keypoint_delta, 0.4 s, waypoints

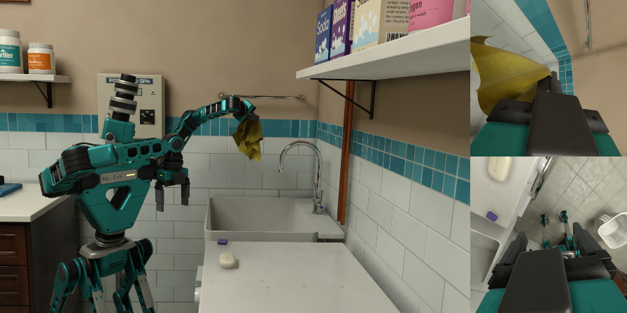R -201 367 1264, 0 100 0, -68 0 -73, 94. L 90 94 1848, 47 28 84, 60 -80 -6, 6. Camera 1420, 0 15 99, 100 -3 0

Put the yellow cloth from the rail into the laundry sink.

R500500500 L487589476528562450526540460
